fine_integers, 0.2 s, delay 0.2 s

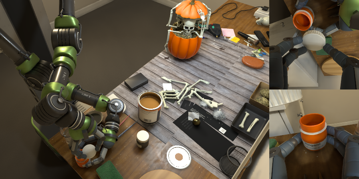R 607 -219 23, -10 -97 -24, -99 11 0, 44, tips 0 -31 145, 12 30 147, -12 31 146. L 644 -204 114, 19 -13 -97, 40 92 -4, 37, tips 0 28 145, 12 -32 147, -12 -22 145. Camera 979 -337 801, -45 50 -75, 75 66 0
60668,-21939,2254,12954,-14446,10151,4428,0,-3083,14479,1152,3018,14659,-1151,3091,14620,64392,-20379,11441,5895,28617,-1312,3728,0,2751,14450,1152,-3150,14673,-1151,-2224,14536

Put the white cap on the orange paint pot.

60651,-21940,2243,12946,-14441,10155,2928,0,-538,13640,1152,917,14064,-1151,993,14121,62403,-23079,9928,4833,28627,-1509,2273,0,1474,14138,1151,-1508,14336,-1152,-1765,14413
